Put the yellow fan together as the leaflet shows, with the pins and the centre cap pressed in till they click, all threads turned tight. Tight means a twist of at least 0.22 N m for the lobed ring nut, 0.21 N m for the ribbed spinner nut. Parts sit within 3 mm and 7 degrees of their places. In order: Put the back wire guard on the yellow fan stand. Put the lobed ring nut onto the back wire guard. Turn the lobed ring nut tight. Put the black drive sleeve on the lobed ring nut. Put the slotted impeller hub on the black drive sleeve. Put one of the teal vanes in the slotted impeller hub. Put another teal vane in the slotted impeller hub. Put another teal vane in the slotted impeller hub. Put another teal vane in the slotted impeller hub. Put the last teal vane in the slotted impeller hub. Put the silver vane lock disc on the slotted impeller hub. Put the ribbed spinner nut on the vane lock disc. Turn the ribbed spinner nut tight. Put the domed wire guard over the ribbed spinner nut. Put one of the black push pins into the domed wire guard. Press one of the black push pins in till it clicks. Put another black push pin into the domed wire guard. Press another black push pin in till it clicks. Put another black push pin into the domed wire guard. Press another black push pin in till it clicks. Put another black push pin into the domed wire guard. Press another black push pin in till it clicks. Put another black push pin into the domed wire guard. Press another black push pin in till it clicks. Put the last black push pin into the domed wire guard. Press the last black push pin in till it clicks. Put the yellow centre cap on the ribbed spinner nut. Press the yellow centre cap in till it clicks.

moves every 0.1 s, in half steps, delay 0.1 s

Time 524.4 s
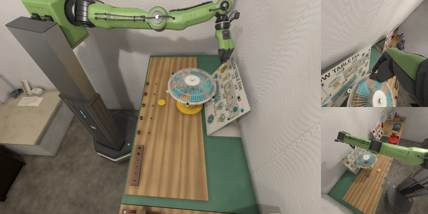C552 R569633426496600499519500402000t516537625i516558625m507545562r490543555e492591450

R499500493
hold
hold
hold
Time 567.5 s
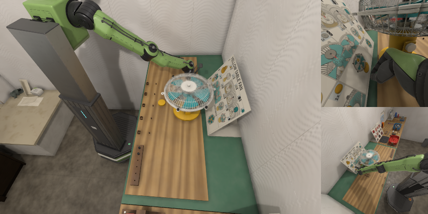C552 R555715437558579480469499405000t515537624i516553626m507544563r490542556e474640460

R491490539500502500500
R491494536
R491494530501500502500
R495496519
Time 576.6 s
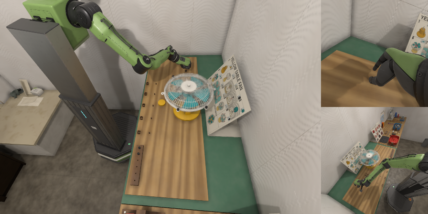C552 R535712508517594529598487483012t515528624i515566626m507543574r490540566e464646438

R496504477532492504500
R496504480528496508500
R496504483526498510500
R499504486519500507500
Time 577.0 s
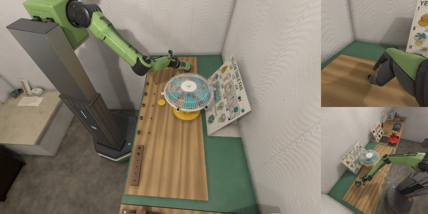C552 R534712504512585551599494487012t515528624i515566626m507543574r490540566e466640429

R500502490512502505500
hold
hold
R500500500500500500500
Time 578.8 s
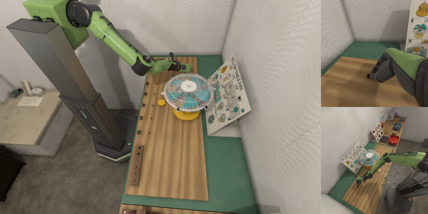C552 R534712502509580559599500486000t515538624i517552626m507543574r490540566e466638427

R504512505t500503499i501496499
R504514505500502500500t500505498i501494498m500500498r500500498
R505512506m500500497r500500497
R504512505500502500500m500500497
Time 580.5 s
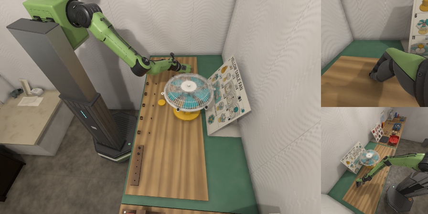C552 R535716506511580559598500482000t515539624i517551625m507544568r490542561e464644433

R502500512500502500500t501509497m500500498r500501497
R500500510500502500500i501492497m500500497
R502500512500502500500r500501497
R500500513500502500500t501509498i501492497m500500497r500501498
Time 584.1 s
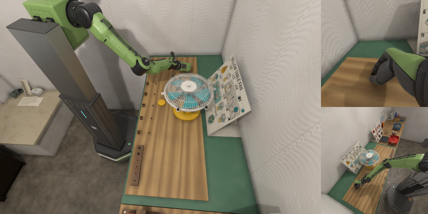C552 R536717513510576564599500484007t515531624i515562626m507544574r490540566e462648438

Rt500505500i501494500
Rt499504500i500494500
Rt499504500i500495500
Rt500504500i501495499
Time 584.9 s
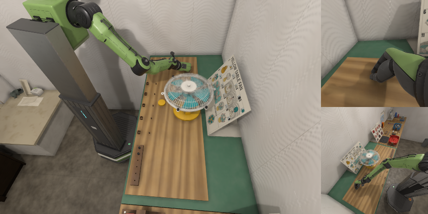C552 R536717514510576564599500484000t515537625i517554626m507544574r490540566e462648438

Rm500500497r500500497
Rm500500497
Rr500501498
hold
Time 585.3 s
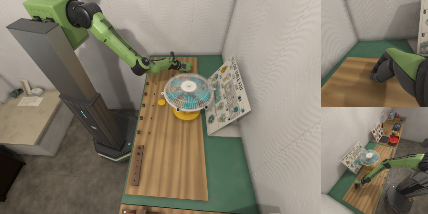C552 R536717514510576564599500484000t515538625i516554626m507544569r490540562e462648438

R500498500
R500494500497504500500
R498488501493506501500
R497486500488510502500
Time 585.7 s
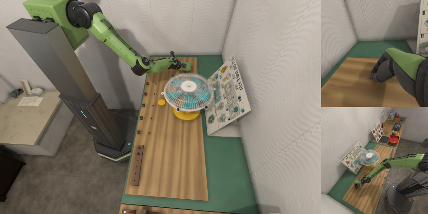C552 R536716514511577562598500482000t515538625i516554626m507544568r490541561e462647438

R497486500484512500500
R498490501478516502500
R498494501474520503500
R498498501474522506500
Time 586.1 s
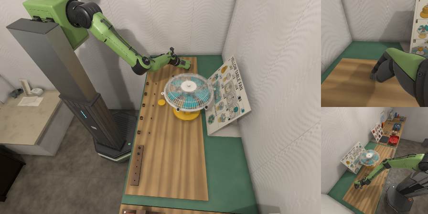C552 R536714513516583553597498474000t515538625i516554626m507544568r490541561e463647439

R501496502475522508500
R500496500476522509500
R500496500476520512500
R503496500475514513500
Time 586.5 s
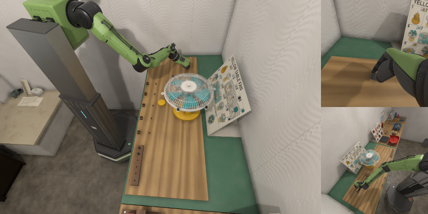C552 R536714512517593531591497458000t515538625i516554626m507544568r490541561e463650448

R503498500473508514500
R503500500472498516500
R502500499473488514500
R503500497475482513500
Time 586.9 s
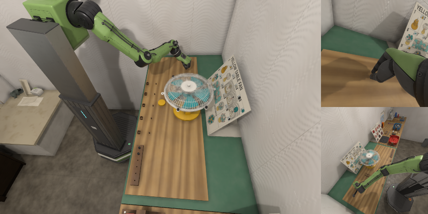C552 R536714512509599514589498455000t515538625i516554626m507544568r490541561e464651459

R503500497478478511500
R502502499479476509500
R502504499479474509500t502504498i501495498r500500499
R503504500481474508500
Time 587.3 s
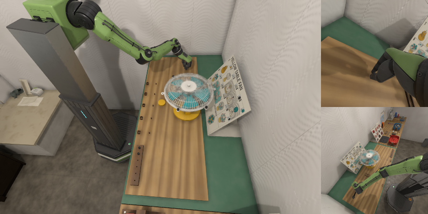C552 R536714511500600495596499472000t515538625i516554626m507544568r490541561e465650464

R503502500482474510500
R500502500484476508500
R500502500485480507500
R500502500489484506500
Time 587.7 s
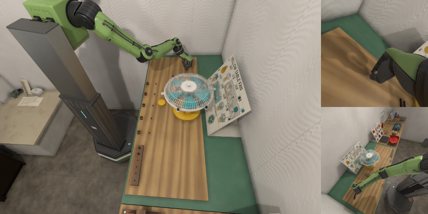C552 R537715510495598481599503490000t516537624i516554626m507544568r490541560e465649467

R500502500493488504500
hold
R500500500498498501500
hold
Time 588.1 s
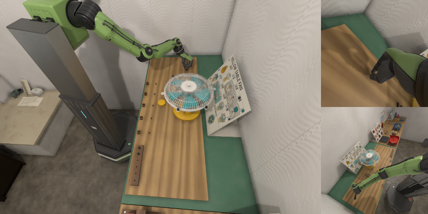C552 R537715510494597476600505496000t516537624i516554626m507544568r490541560e466648468

hold
R498506501500496500500
R498512501500494500500
R498514501500492500500
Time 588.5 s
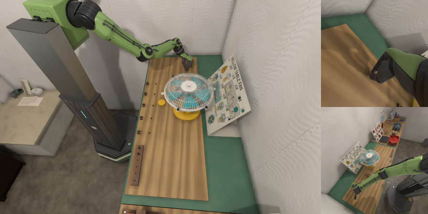C552 R537716510495597476600505499000t516537624i516554626m507544568r490541560e466648469

R499508506500492500500
R499506506500492500500
R501506507500492500500
R501506507500492500500
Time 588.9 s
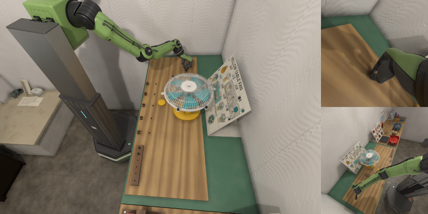C552 R537718511496597476600505504000t516537624i516554626m507544568r490541560e465649469

R499504506502494499500
R498504504
Rt500506499m500500499
Rt500507498i501494498r500501499
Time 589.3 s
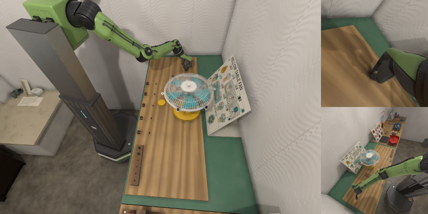C552 R537718512497597476600505508000t516537624i516554626m507544568r490541560e465649469

Rt500508498i501493498m500500498r500501498
Rt501509497i501492497m500500497
R500500500r500501497
R500498500498502501500m500500497
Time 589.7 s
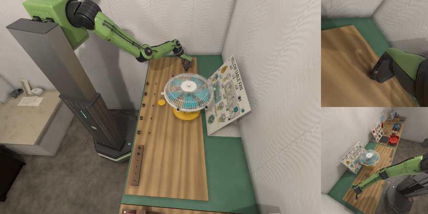C552 R537718512497597476600505508000t515538624i516554626m507544566r490542558e465649469

R500496500500504500500t501507498i501493498m500501498
R501494502500504500500t501504499i501495499m500501500r500500501
Rt501503499i501496499m500500502r500499502
Rm500499503r500499503
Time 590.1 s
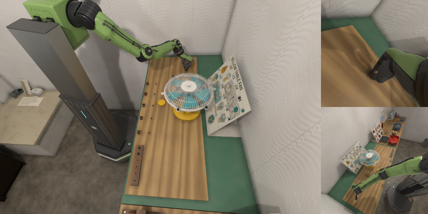C552 R537717512496597476600505506000t515538624i516554626m507545564r490543557e465649469

Rm500499503
hold
Rt501503499i500497499
R498498501t500501500i500499500m500500499
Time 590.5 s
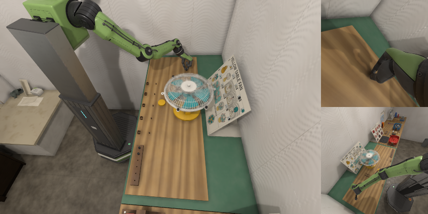C552 R537717512496597476600505506000t515537624i517554626m507544567r490542560e465649469

R498496501500502500500t500499500i500501500r500500499
R498496501t500498500i500502500
Rt500496500i500503500
R500498500t500495500i500505500
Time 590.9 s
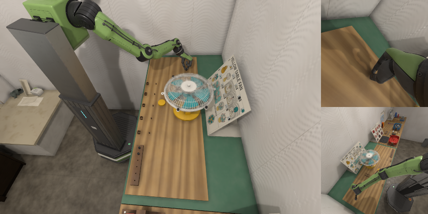C552 R537717512496597476600505505000t515536624i516556626m507544566r490542559e465649469

Rt500492500i499510499m500500502r500499503
Rt500494500r500499505
Rr500499505
Rm500500502r500499504
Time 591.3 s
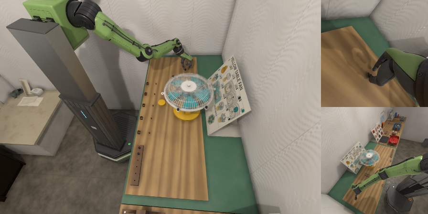C552 R537716512496597476600505505010t515529624i516563625m507544568r490541561e465649469

hold
Rm500500502r500500502
Rm499500502
hold
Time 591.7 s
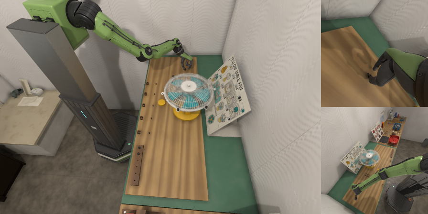C552 R537716512496597476600505505012t515528624i516566625m507544570r490540565e465649469

Rm500500502
Rm500500502
Rm500500502
R498498501m500500502
R496488501498500501500m500500502
R494480499496502501500
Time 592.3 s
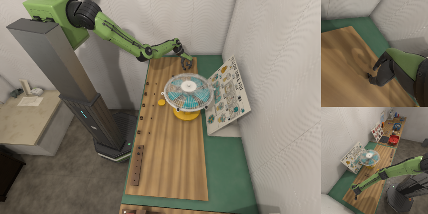C552 R537716512496597476600505505012t515528624i516566625m506543573r490540566e465649469

R494478499499506498500
R493482498505510496500
R492490494512514490500
R492498491518516488500
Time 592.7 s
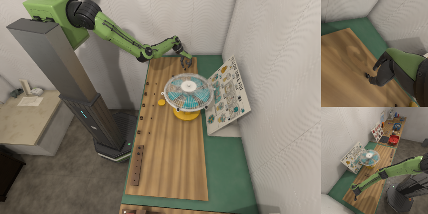C552 R536713512496597475600505502012t515528624i516566625m506543574r490540566e465649467

R494500489523516487500
R494500489525516487500
R494502489527514486500
R494504489528514487500
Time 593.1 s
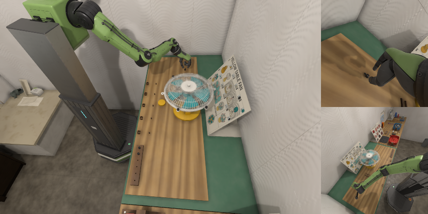C552 R534712511504600491599495489012t515528624i516566625m506543574r490540566e464650458

R494504489529512489500
R492502491531512490500
R492504491530512493500
R494504489530512496500
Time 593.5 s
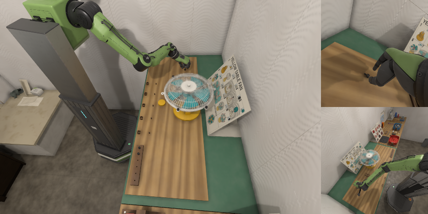C552 R534713509512599509597490479012t515528624i516566625m506543574r490540566e463650448

R494504489530512496500
R494504489530512499500
R495504491528512500500
R498502491524512501500
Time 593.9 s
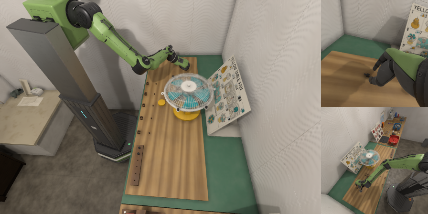C552 R532713508517594530595493468012t515528624i516566625m506543574r490540566e463648440

R498502494517510502500
R497502497511506501500
R499502498506502501500
R500500500503500500500
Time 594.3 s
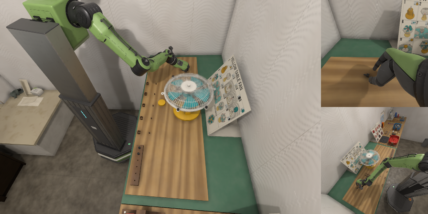C552 R532714507519588544592500460012t515528624i516566625m506543574r490540566e463647436

hold
hold
R501506504500496500500
R503514510498494501500
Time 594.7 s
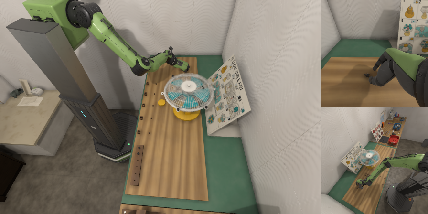C552 R532714507519587545592500460012t515528624i516566625m506543574r490540566e463647436

R506516513498492501500
R506516513500492500500
R503512510500492500500
R502510506500494500500
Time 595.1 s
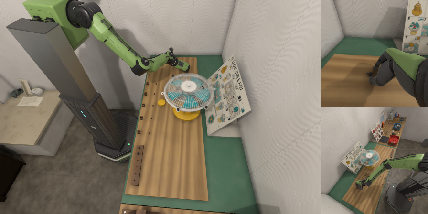C552 R533717509517587545594500465012t515528624i516566625m506543574r490540566e462649439

R502508506500496500500
R502506506
hold
R503504500
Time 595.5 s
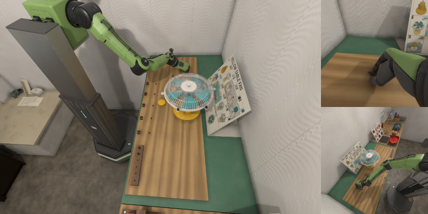C552 R533718511515587546595500468011t515529624i516566625m506543574r490540566e461650441

Rt500505499i500494499m500500499
Rt501514496i502485496m500500497r500500497
Rt501522493i503479493
Rt500517495i502485495m500500497r500500497
Rt500507498i501494498m500500497r500500497
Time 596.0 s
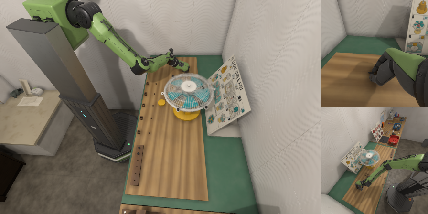C552 R533719511515587546595500468000t517536622i517558623m506543572r490541564e461650441

Rm500500497
Rt500507498m500500497r500500497
R500496497500502500500t500509498i501492498m500500497r500501497
R501490494500504500500
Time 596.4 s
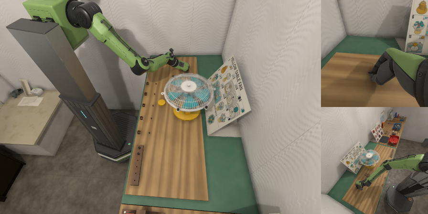C552 R533719511515587546595500468000t516536623i517558623m507543568r490541561e461650441

R499486493500506500500t500507498i500494498m500500497r500501497
R495482494500508500500t500503499i500497499m500500497
R494478492500512500500t500502500i500498500m500501498r500501498
R494474489500514500500r500501500
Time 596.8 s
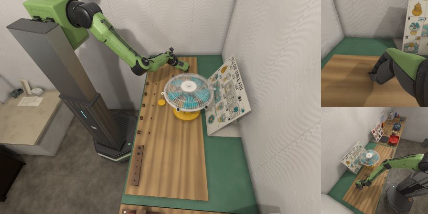C552 R533716509517587545593500464000t516536623i516558624m507544565r490542557e462648439

R495476488500514500500
R496480493500512500500t501504499i501495499m500500501r500500501
R497490497
hold
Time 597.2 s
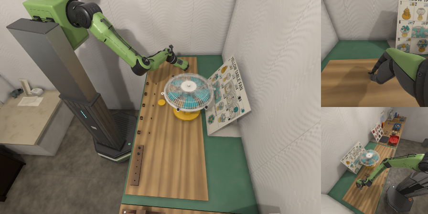C552 R532712507521587544590500456001t516536624i516559625m507544564r490543557e463646437

Rt501505499
hold
hold
hold
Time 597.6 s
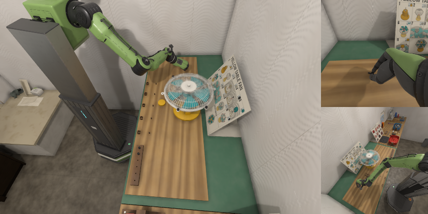C552 R532711507522587543589500454000t516536624i516558625m507544565r490542557e463646437

hold
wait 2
R500482500497496497500
R501458502494492492500
R503428500487488487500
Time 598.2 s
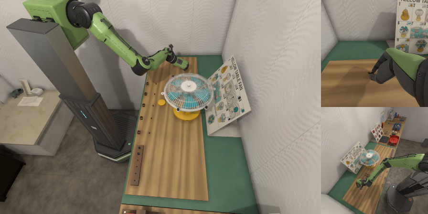C552 R532711507522587543589500454000t516536624i516558625m507544565r490542557e464646436

R500410500483484483500
R498400501481480480500t501506498i501494498
R498400501479482478500t501507498i501493498
R498404501478484479500t501509497i501491497m500501499r500500499
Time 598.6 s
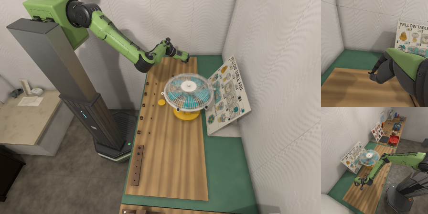C552 R533695507528589537592486464000t516536624i516558625m507544565r490542557e471634430

R497410503477484478500t501510497i501490497
R497412503475484479500t501511496i501489496m500501498r500501499
R497416503475486476500t502512496i502488496
R495420504477490478500t501510497i501490496
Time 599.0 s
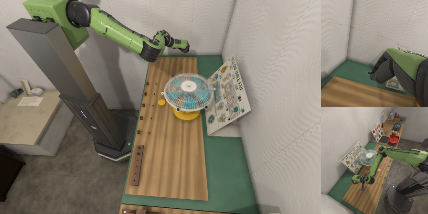C552 R533672507540588525591464482000t516537624i516557625m507545564r490543556e480616429

R494424505475490476500t501508498i501491497
R495432504477492478500t501507498i501493498
R495440504478494479500t501505499i501496499m500500501
R497454503484496484500m500499501r500499501
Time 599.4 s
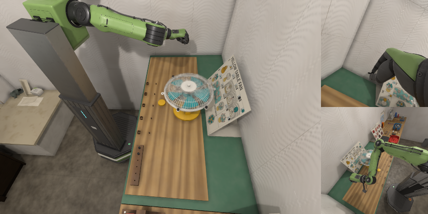C552 R532657507552584514585448496000t516537624i516557625m507545563r490543556e487599434

R498470501488498489500m500499502
R500486500t500506498i500494498
R500496500499500498500
hold
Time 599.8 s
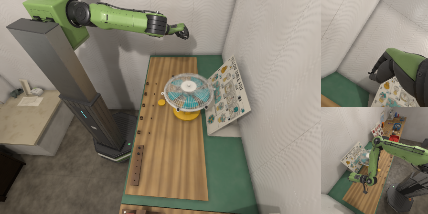C552 R532648507560579507579439504000t517537624i516558625m507544564r490542557e489592437

hold
hold
hold
B500500498
B500500490
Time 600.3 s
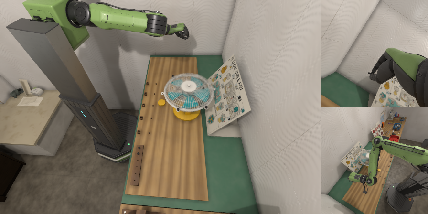C552 R532648507561579507579439504000t516537624i516558625m507544565r490542557e489592437

B500500479
R499500498 B500500467
B500500458
R500500497 B500500448
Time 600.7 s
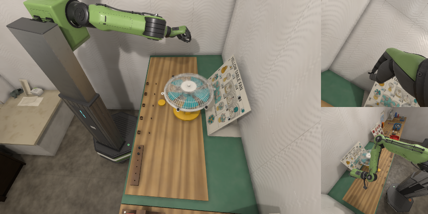C552 R535648495561579502579439498000t516537624i516558625m507544565r490542557e488592430

B500500440
R499500499 B500500433
B500500428
B500500423
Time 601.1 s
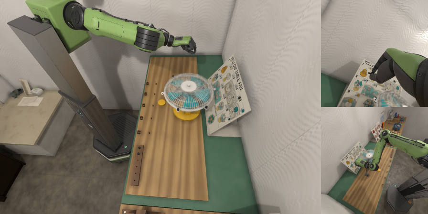C552 R539649463560579491578439484000t516537624i516558625m507544565r490542557e481592409

B500500420
B500500419
B500500419
B500500422
